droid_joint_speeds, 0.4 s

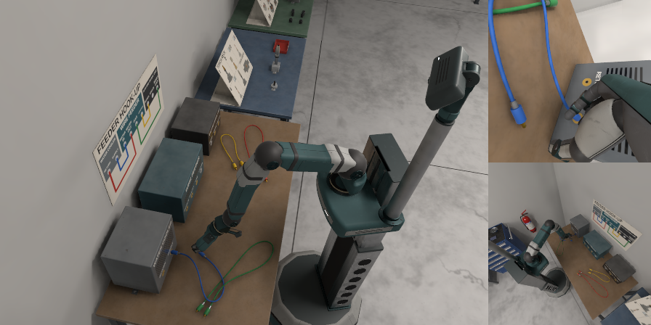R joints -4 64 101 -30 -55, 644 19 942, 34 -47 -82, 71 70 -11, 21, tips 15 21 124, 15 72 125, 6 43 74. Torso joints 872. Base. Camera 632 884 2438, -13 -65 -75, -99 15 4

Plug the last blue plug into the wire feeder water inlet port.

[0.04, 0.20, 0.01, -0.36, 0.24, 0.78, 0.000, 0.000, 0.000, 0.000, 0.000, 0.000, 0.000, 0.000, 0.000, 0.000, 0.000, 0.000, 0.000]
